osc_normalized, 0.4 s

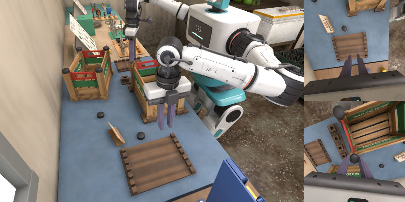R 445 -145 217, 6 -3 -100, 43 90 0, 36. L 459 381 215, 0 1 -100, -100 -2 0, 20. Base. Camera 632 772 667, -24 -73 -64, -95 31 -1

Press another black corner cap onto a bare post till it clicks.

[0.000, 0.003, -0.014, 0.000, 0.000, 0.000, 0.59, 0.000, 0.000, 0.000, 0.000, 0.000, 0.000, 0.69, 0.000, 0.000, 0.000]
